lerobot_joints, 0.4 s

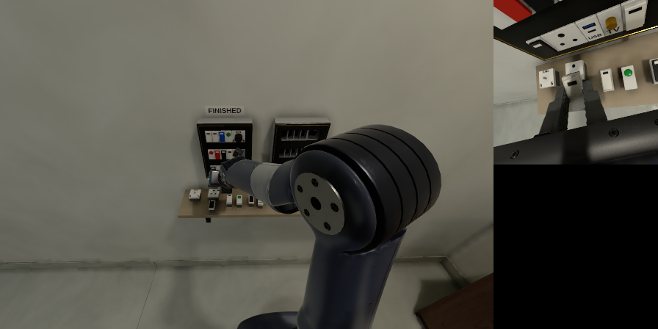R joints -27 21 100 -4 19 28, 523 235 957, 58 27 -77, 13 -96 -25, 21. Torso joints 423. Base. Camera 26 153 1459, 77 -1 -64, -2 -100 0
{"j1.pos": -27.4, "j2.pos": 21.2, "j3.pos": 99.9, "j4.pos": -3.6, "j5.pos": 19.3, "j6.pos": 27.5, "grip.pos": 19, "t1.pos": 423.0, "forward.pos": 0.0, "left.pos": 0.0, "turn_left.pos": 0.0}

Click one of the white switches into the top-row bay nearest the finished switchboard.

{"j1.pos": -21.2, "j2.pos": 12.9, "j3.pos": 112.9, "j4.pos": 4.4, "j5.pos": -2.9, "j6.pos": 12.9, "grip.pos": 12, "t1.pos": 423.0, "forward.pos": 0.0, "left.pos": 0.0, "turn_left.pos": 0.0}
